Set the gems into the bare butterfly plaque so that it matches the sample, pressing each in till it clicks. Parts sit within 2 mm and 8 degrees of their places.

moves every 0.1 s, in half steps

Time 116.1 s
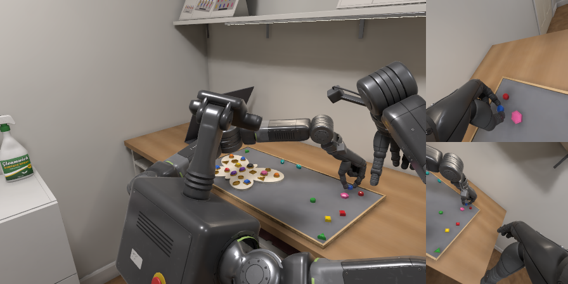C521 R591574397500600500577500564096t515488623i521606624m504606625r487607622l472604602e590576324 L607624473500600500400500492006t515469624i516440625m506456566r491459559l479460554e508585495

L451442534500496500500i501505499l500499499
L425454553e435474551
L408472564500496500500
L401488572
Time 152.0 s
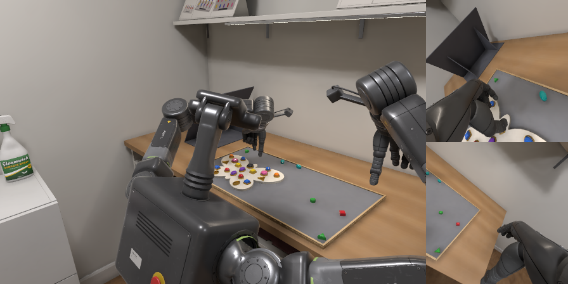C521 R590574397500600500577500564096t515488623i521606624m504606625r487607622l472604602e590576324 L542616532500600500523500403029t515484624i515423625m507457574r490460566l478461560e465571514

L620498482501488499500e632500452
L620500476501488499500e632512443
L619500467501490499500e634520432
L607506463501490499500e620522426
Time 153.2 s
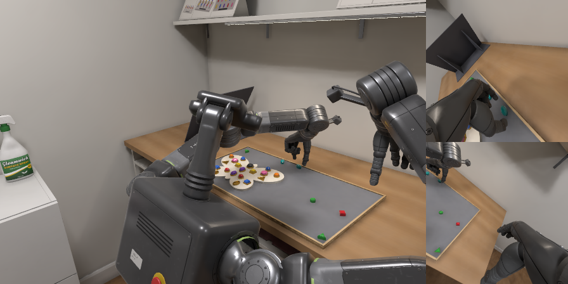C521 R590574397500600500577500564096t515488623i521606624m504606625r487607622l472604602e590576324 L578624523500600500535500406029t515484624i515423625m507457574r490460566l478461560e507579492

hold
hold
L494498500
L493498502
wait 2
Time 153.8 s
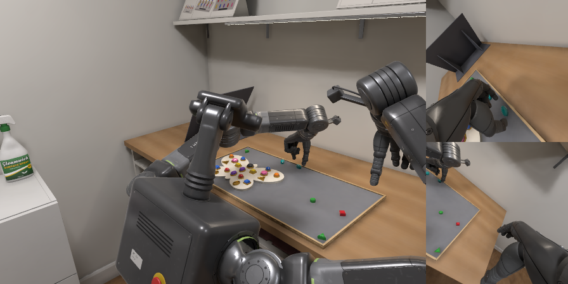C521 R591574397500600500577500564096t515488623i521606624m504606625r487607622l472604602e590576324 L578624523500600500535500406029t515484624i515423625m507457574r490460566l478461560e507579493

hold
L497512497500498500500t500498500i500502500
L498524496t500492500i500508500
L498528496t500488500i500512500
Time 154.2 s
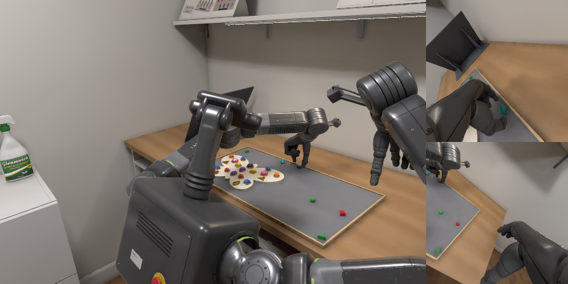C521 R590574397500600500577500564096t515488623i521606624m504606625r487607622l472604602e590576324 L578626523500600500536500407025t515481624i515426625m507457574r490460566l478461560e507580493

L497520500t500496500i500505500
L497512500t500496499i501504499m500500499r500500499l500500499
L497506500t500501500i500502500m500500501r500500501l501500500
Lt500498501i500503501r500500501
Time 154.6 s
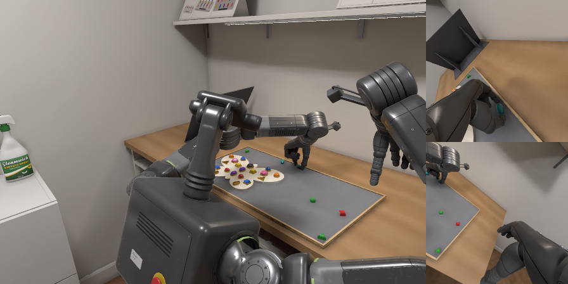C521 R590574396500600500577500564096t515488623i521606624m504606625r487607622l472604602e590576324 L578629522500600500536500407015t515474624i515433625m507457574r490460566l479461559e507581494

Lt500498501
Lt500496500
Li500504499m500500499r500500499l500500499
Lt501496499i501505498m500500497r500500497l500500498
L497498500t501495499i501507498l500500497
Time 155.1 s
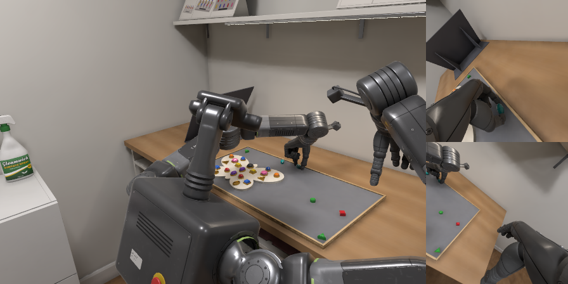C521 R591574397500600500577500564096t515488623i521606624m504606625r487607622l472604602e590576324 L578629523500600500536500407013t515473625i515434625m507457573r490460565l479461559e507582494

L497490500t501494498m500500497r500500497
L494478500500504500500t501493498i501507498m500500497r500500497l501500497
L493460499501510499500m500500497r500500497
L477448498500518497500m500500497r500500497l500499498
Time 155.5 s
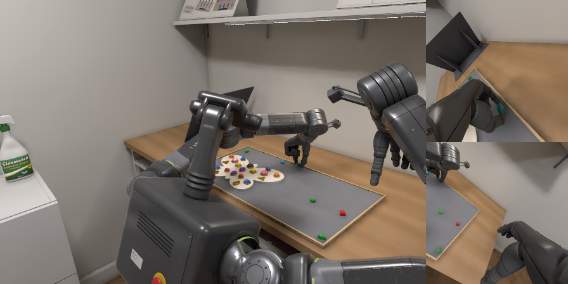C521 R591574397500600500577500564096t515488623i521606624m504606625r487607622l472604602e590576324 L578626522500600500533500406012t515473624i516435625m507457569r490460561l479461555e506580494

L456440497499526499500e440452534
Re503502503 L429448496500532500500m500500497r500499498l500499498
L405460495500540500500
L389484491499542501500
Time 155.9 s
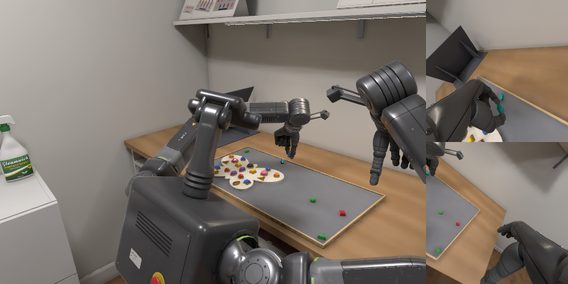C521 R590574396500600500577500564096t515488623i521606624m504606625r487607622l472604602e590577324 L566616521500600501512501401012t515473624i516435625m507457566r491459559l479460553e489571504

L384490492499542501500m500499498r499499499l500499499e363488560
L382496490499544501500e361498550
L380498490499544501500e357512543
L381498492499544501500e361524533
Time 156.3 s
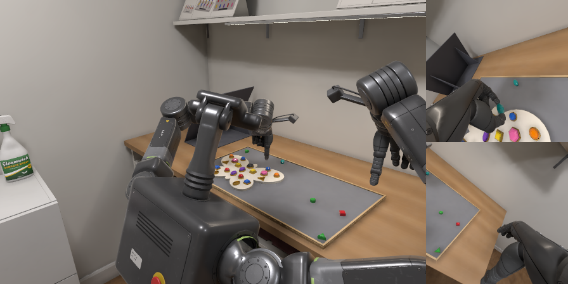C521 R590574397500600500577500564096t515488623i521606624m504606625r487607622l472604602e590577324 L543615519501600501483501402013t515473624i516435625m507456564r490459558l479459552e461570514

L381500492499542501500e359534523
L384500492499542501500
L382498490499544501500
L382502490499544501500
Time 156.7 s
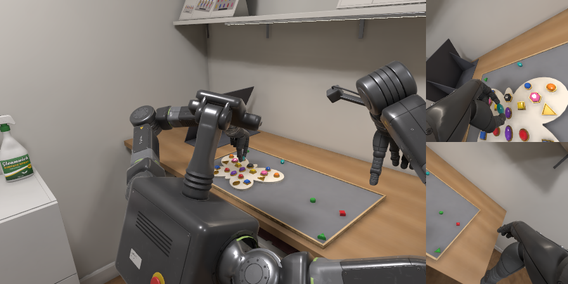C521 R590574397500600500577500564096t515488623i521606624m504606625r487607622l472604602e590577324 L520615517500600501455501411013t515473624i516435625m507456564r490459558l479459552e433579517

L384506492499544501500
L399516493500538500500
L418526494500534500500
L446532496499524501500
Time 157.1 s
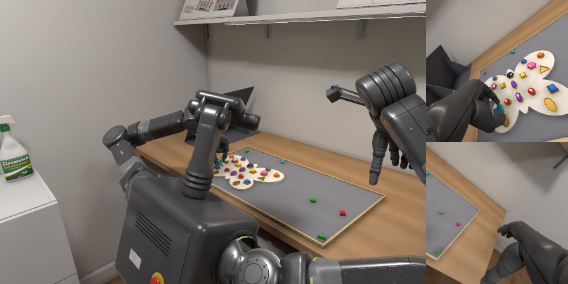C521 R590574397500600500577500564096t515488623i521606624m504606625r487607622l472604602e590577324 L500619516501600501433501426013t515473624i516435625m507456564r490459558l479459552e409595512

L470530496499516501500
L489522497
L497510497
hold
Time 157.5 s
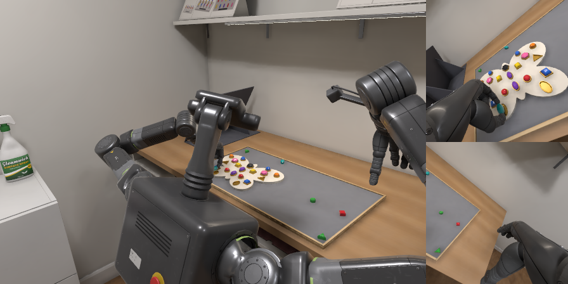C521 R590574397500600500577500564096t515488623i521606624m504606625r487607622l472604602e590577324 L496624516500600500428500431013t515473624i516435625m507456564r490459558l478459552e404600510

hold
L499498499
hold
hold
L501498499
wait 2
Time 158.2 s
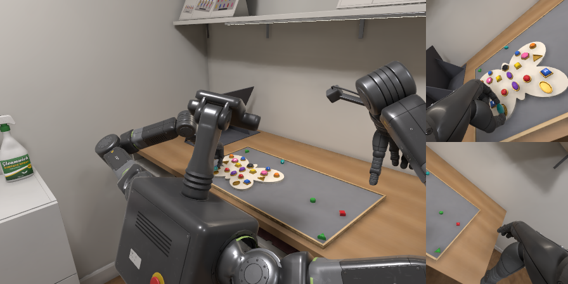C521 R590574397500600500577500564096t515488623i521606624m504606625r487607622l472604602e590577324 L497624516500600500428500431013t515473624i516435625m507456564r490459558l479459552e404600510

hold
L499500499500512500500
L499502501500520500500
L499506501500516500500
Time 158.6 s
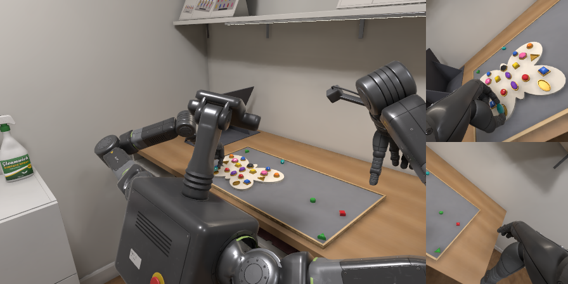C521 R590574397500600500577500564096t515488623i521606624m504606625r487607622l472604602e590577324 L497624516500600500425500434013t515473624i516435625m507456564r490459558l479459552e403601509

L499508499
L500510497500502500500
L499508499
L499508499
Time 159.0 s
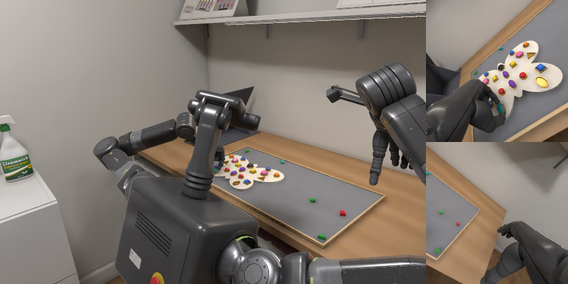C521 R590574397500600500577500564096t515488623i521606624m504606625r487607622l472604602e590577324 L497626516500600500421500438013t515473624i516435625m507456564r490459558l478459552e402602509

L497506497
hold
L499502499
hold
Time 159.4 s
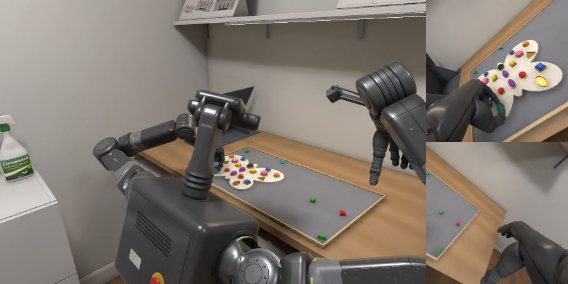C521 R590574397500600500577500564096t515488623i521606624m504606625r487607622l472604602e590577324 L497627516500600500421500438013t515473624i516435625m507456564r490459558l479459552e402602509

hold
L499500499t500494499i500505499
L499498499t500498500i500502500
L499496499t500501500i500499500
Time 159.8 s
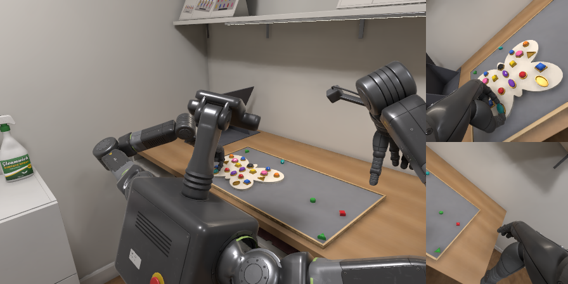C521 R590574397500600500577500564096t515488623i521606624m504606625r487607622l472604602e590577324 L497627516500600500421500438013t515473624i515435625m507456564r490459558l478459552e402602509

L499492499t500501500
L500486497t500502500i500498500
L497480494t500502500i500498500
L484478485t500504500i500496500
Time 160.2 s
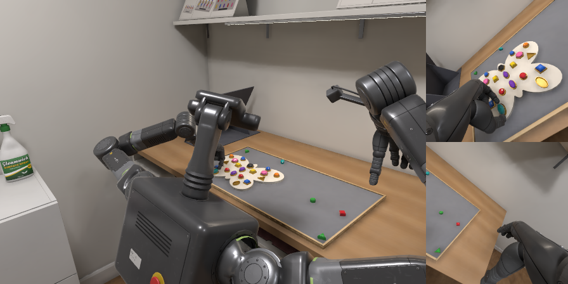C521 R590574397500600500577500564096t515488623i521606624m504606625r487607622l472604602e590577324 L497625516500600500421500438017t515475624i515433625m507456564r490459558l478459552e403602509

L471480478i500496500m500501504r500501502l500501502
L470490477i500496500m500500506r500501504
L478498482m499500506l500501505
L488508489t500501500m499500506
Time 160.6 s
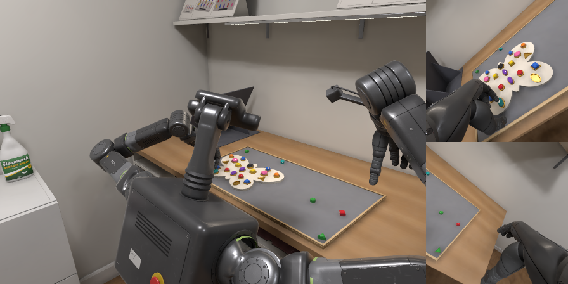C521 R590574397500600500577500564096t515488623i521606624m504606625r487607622l472604602e590577324 L492623512500600500421500438022t515478624i515428625m507456570r490460561l478460555e400604507

L494510494r500500502l501501504
L497508497r500500502
Lr500500502
Lr500500502l500500501
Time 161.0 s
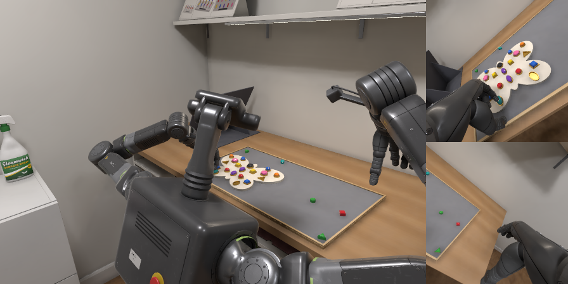C521 R590574397500600500577500564096t515488623i521606624m504606625r487607622l472604602e590577324 L491624511501600500421501438023t515479624i515427625m506457573r490460564l479461559e399605506

Lr500500502
Li500500501
L499500499t500499500m500500501
L499494499t500494499i500504499m500500499r500500499l501500499
L503482500499504501500t501492499i501507499m500500497r500500497l501500497
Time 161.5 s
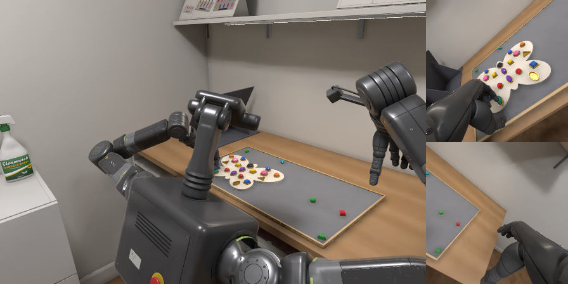C521 R590574397500600500577500564096t515488623i521606624m504606625r487607622l472604602e590577324 L491623511500600500421500438018t515476624i515429625m506457573r490460565l479461559e399605506

L511466503499508501500
L531458508500516500500t500503501i500498501m500500502r500500502l500500501
L558464517500526500500i499496501m500500502r500500502l500500502
L584474525500532500500m500500502r500500502
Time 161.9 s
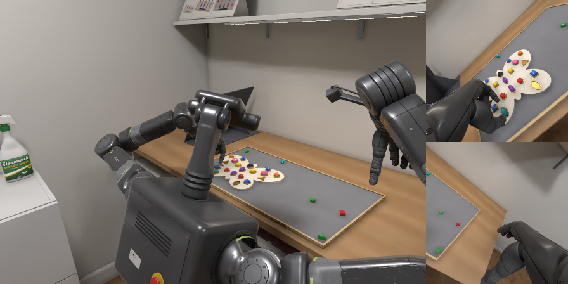C521 R590574397500600500577500564096t515488623i521606624m504606625r487607622l472604602e590577324 L499617514500600500414500449019t515476624i515429626m506457573r490460565l479461559e404600510

L603486531500538500500m500500502r500500501l500500501
L613492533501540499500
L615496535501540499500
L617498534501540499500m500499500
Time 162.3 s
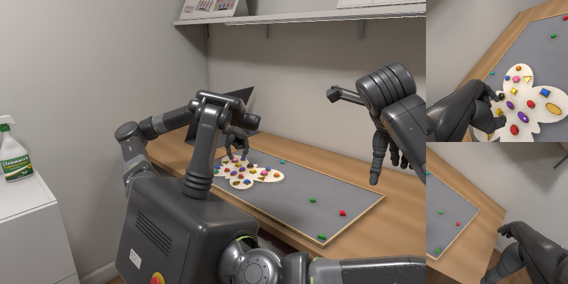C521 R590574397500600500577500564096t515488623i521606624m504606625r487607622l472604602e590577324 L521615521499600500404499474020t515477624i515428626m506457574r490460566l478461560e421591517

L615500535501540499500
L615498535500542497500
L615498535500542497500e619486511
L615502535501540499500e627488503
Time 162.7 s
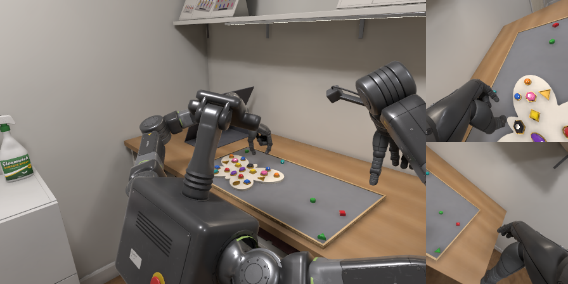C521 R590574397500600500577500564096t515488623i521606624m504606625r487607622l472604602e590577324 L544615528499600499400499502020t515477625i515428626m506456574r490460566l478461560e443587521

L615506535501540499500
L603516531501538499500
L580528524501532499500
L551536516501522499500
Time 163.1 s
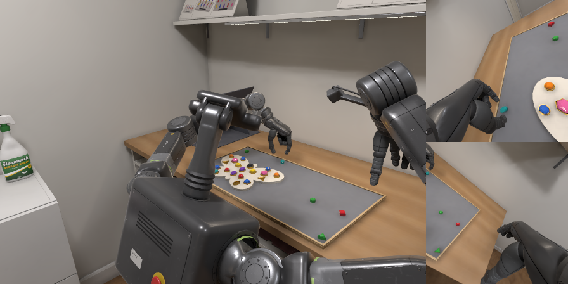C521 R591574397500600500577500564096t515488623i521606624m504606625r487607622l472604602e590577324 L562619534499600500403499524020t515477625i515428626m506456574r490460566l479461560e468588519

L523534508500514497500
L506522503
L499510501501502499500
hold
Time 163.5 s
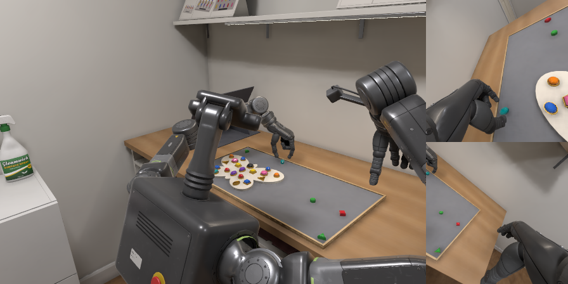C521 R590574397500600500577500564096t515488623i521606624m504606625r487607622l472604602e590577324 L565624535500600500405500530020t515477625i515428626m506456574r490460566l479461560e472592519

L499498499
hold
L499500499t500497500i500504500
L496510502t500491500i500509500
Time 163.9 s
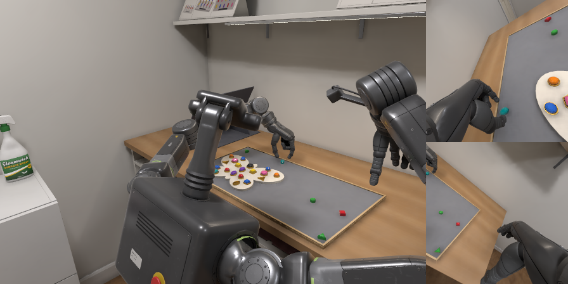C521 R590574397500600500577500564096t515488623i521606624m504606625r487607622l472604602e590577324 L565624535500600500405500530017t515476625i515431626m506456574r490460566l478461560e472592519

L496522504499498499500t500493500
L496526504t500494499i500506499m500500499r500500499l500500499
L497522500500498500500t500499500i500503500m500500501r500500501l501500500
L499512499t499497500i500504500m500500501r500500501e500500500
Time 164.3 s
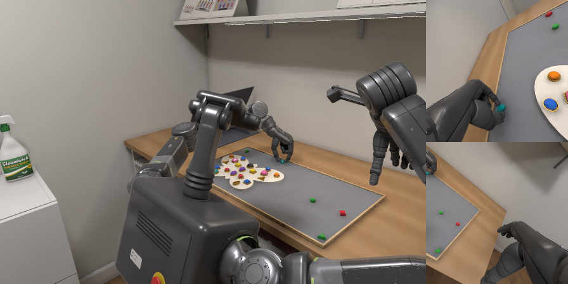C521 R590574397500600500577500564096t515488623i521606624m504606625r487607622l472604602e590577324 L565629536500600500404500528007t515469624i515438626m506456574r490460566l479461559e471594520

hold
L497502500t500498499
Lt501496499i501506498m500500497r500500498l500500498
Lr500500497l500500497
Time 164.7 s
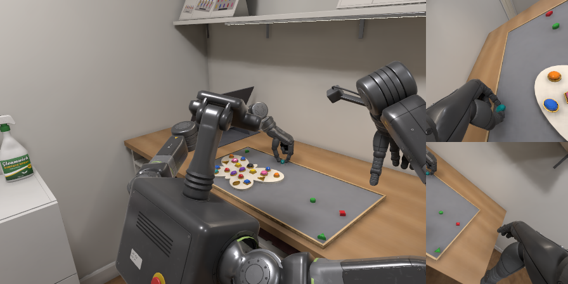C521 R590574397500600500577500564096t515488623i521606624m504606625r487607622l472604602e590577324 L565629536500600500404500528005t515468624i516440626m506456573r490460565l479461559e470593520

Lt501495499i501506498m500500497r500500497
Lm500500497r500500497l500500498
L496498499t500493498i501507498m500500497r500500497l500499498
L496490499m500500497r500500497l501499498
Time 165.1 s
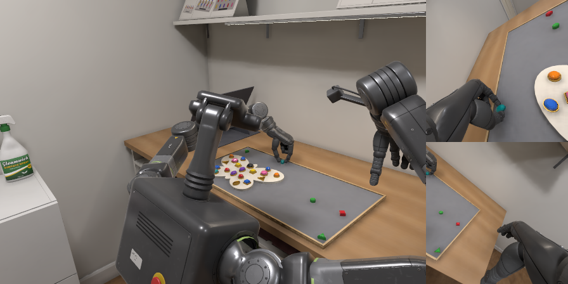C521 R590574397500600500577500564096t515488623i521606624m504606625r487607622l472604602e590577324 L565629536500600500404500528004t515467624i516441625m506456570r490460561l479460556e470593520

L494474497500502500500m500500497r500499497l501499498
L494456494500506500500t501493498i501507498m500500497l500499498
L481446482500512500500m500500497r500499498
L461444466500518500500
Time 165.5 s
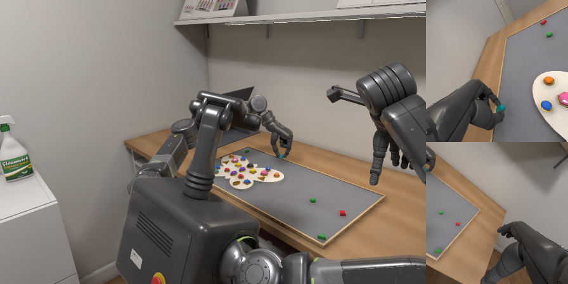C521 R590574397500600500577500564096t515488623i521606624m504606625r487607622l472604602e590577324 L563621534500600500406500533004t515467624i516441625m506456566r490459559l479459553e470591519

L436452448500522500500e445482508
L418468433500524500500t501496499i501505499r499499499
L408484423499526501500t501495499i501506499r500499500
L405496420499528501500t501494499i501507498r500499500
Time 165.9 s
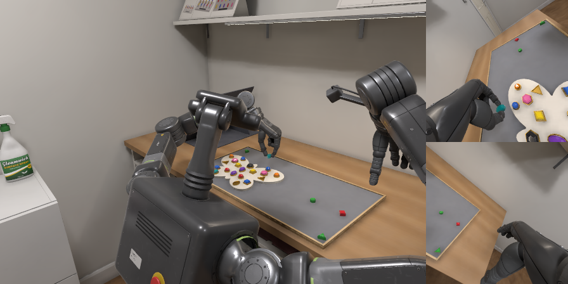C521 R590574397500600500577500564096t515488623i521606624m504606625r487607622l472604602e590577324 L547616520500600501413500549005t515468624i516441626m506456565r490458558l478459553e457589521

L402498418499528501500t501493498e420512506
L402498418499528501500t501492498i501507498r500499499l500500499e421512502
L402498418497528500500m500500499e425510498
L403502419497528500500
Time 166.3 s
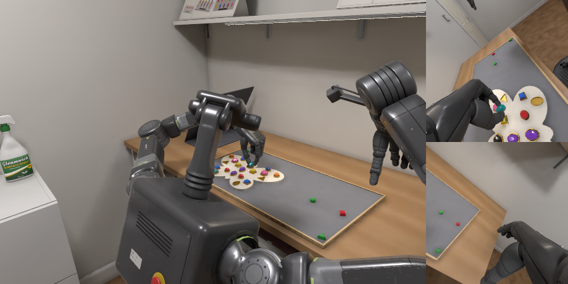C521 R590574397500600500577500564096t515488623i521606624m504606625r487607622l472604602e590577324 L529616504501600500423500564004t515467624i516441626m506456565r490457558l478459552e441592522

L412512424499526501500
L428524440499522501500
L452532460499516501500
L473532477499510501500
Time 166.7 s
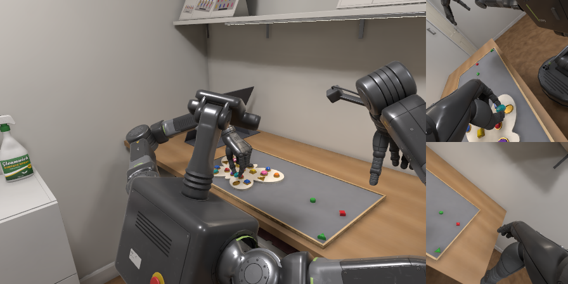C521 R590574397500600500577500564096t515488623i521606624m504606625r487607622l472604602e590577324 L516621494500600501433500574004t515467624i516441626m507456564r490457558l478459552e430596520

L488524489t501493498
Lt500495499i500505499m500500501r500501501l501500501
Lm500500502r500501502
L499498499m500500503l500500502
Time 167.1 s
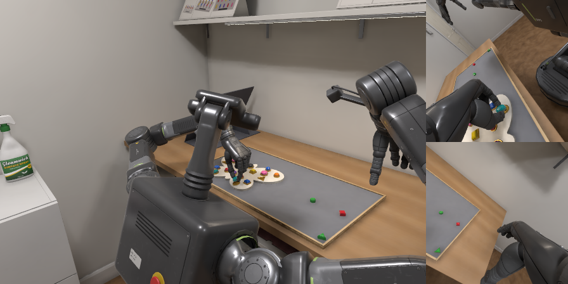C521 R590574397500600500577500564096t515488623i521606624m504606625r487607622l472604602e590577324 L515623493500600500433500575005t515468624i516441626m507456566r490458559l479459553e428597520

Lt501495499i501505498
L499500499
L500506497499498499500t501496499i501504499m500500501r500500501l501501501
L501512496499496499500t500495499
